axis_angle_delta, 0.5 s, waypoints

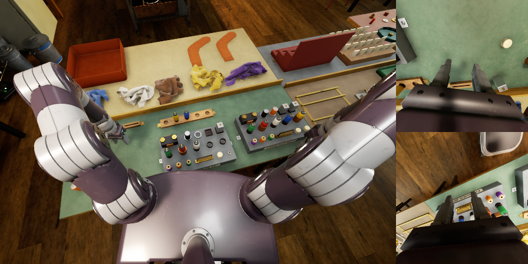R 269 -450 231, 1 -1 -100, 0 100 -1, 41. L 350 380 119, 0 0 -100, 6 100 0, 48. Base. Head 0 62. Camera 6 0 866, 47 0 -88, 0 -100 0

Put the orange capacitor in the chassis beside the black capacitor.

right position: 0.0 0.0 0.0; rotation: -0.97 0.18 0.14 0.1
left position: -13.8 14.5 -1.9; rotation: 0.01 0.04 1.00 13.1
base: 0.0 0.0 0.0
head: -0.1 0.0
